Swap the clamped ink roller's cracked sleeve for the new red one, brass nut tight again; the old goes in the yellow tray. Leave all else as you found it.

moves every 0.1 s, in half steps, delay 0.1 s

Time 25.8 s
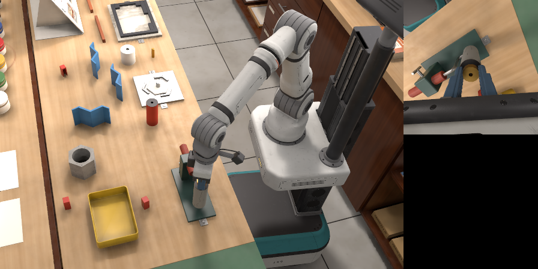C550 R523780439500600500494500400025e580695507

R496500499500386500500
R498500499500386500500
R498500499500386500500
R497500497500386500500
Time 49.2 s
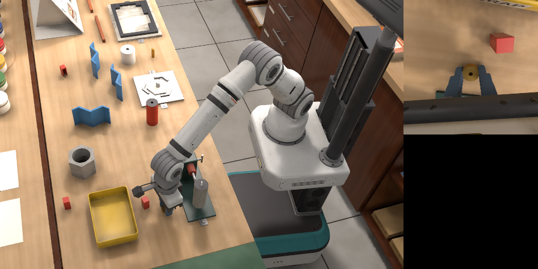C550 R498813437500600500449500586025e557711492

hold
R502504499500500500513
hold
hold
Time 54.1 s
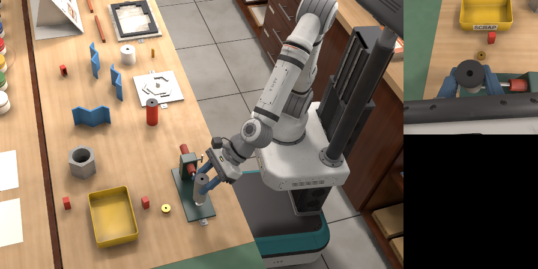C550 R520780438436572472460500591039e597689523

R500406500
R500406500
R498404499
R487410497
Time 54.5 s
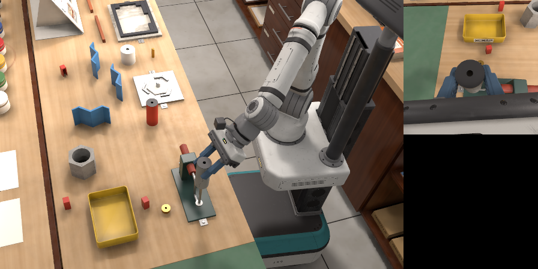C550 R520758438436572472460500591039e602688532

R452442490500502500500
R417482484500504500500
R397514479500506500500
R395526481501506502500
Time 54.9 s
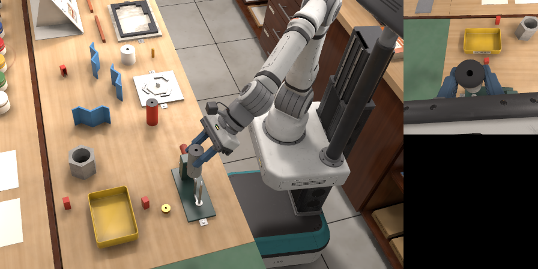C550 R511748436436572473461500592039e598688528

R395530481501506502500
R395534479500506500500
R395534479498506501500
R397534481499506502500
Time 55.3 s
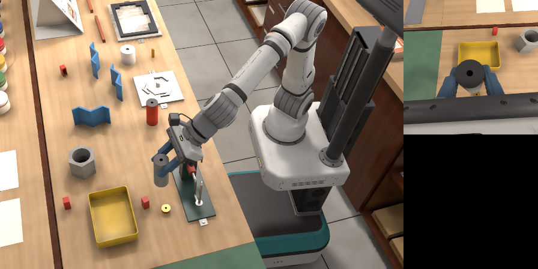C550 R488754432436573476465500594039e585692514

R399536480499506502500
R403546481501506502500
R417562484501504502500
R432578488
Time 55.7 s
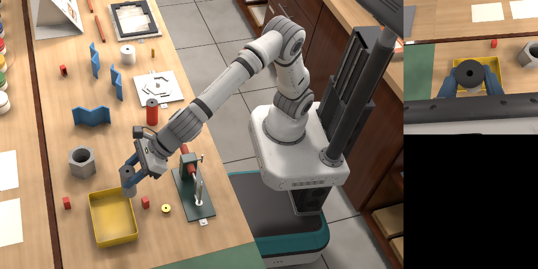C550 R467763428434572479469500595039e570700503

R458584491498502501500
R478578496
R493558498
R499536498
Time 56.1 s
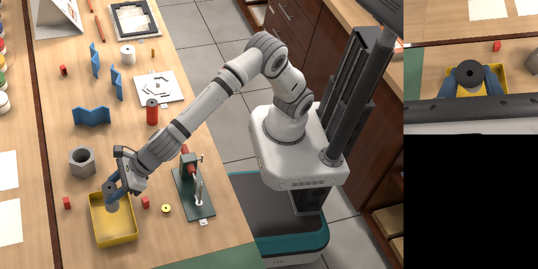C550 R457779426434572479470500596039e561707496

R502516499
hold
R502500501
hold
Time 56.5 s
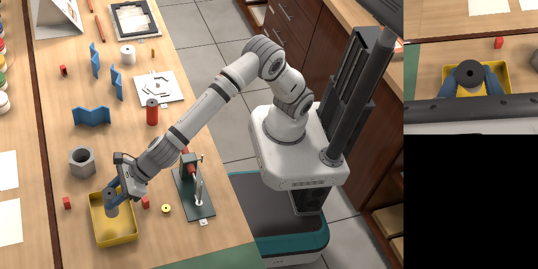C550 R456784425434572479470500595039e559708495

hold
R500506500
R500516500
R500532500
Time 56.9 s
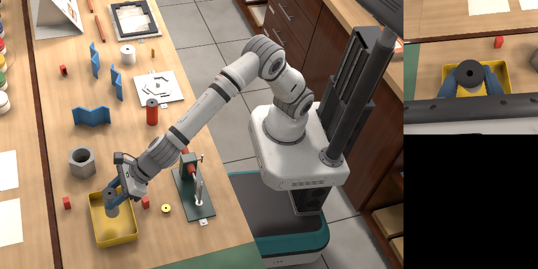C550 R456785426434572479470500595039e559708495

R502542501
R502544501
R502538501
R500528500
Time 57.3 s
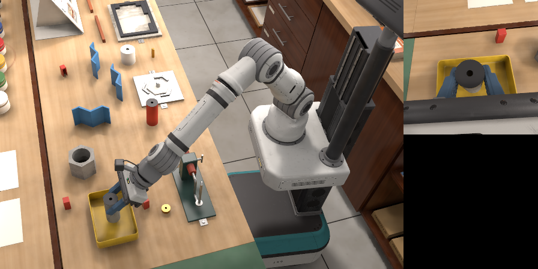C550 R457793426434572479470500596039e557710494

R501518502
hold
hold
hold
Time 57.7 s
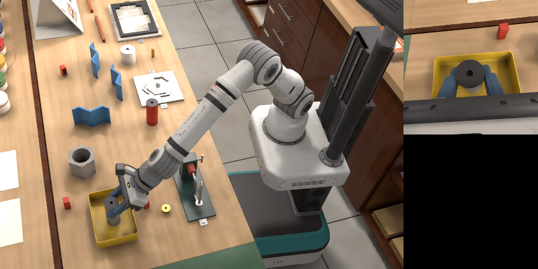C550 R457797426433571479470501595039e556711493

R500504500502500499515
hold
R500504500
hold
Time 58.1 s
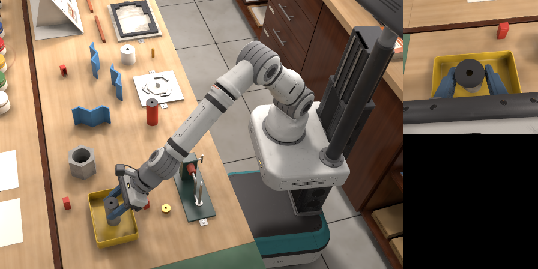C550 R456797426434572479470500595050e556712492

hold
hold
R507490502500500500512
R514478505
R525458508
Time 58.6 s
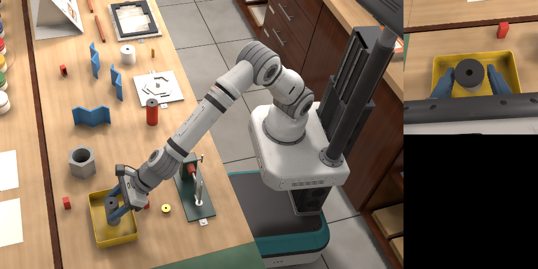C550 R457796426434572479470500595060e558710493

R535444513500502500500
R545432529500504500500
R546430547499508498500
R535444575501514496500
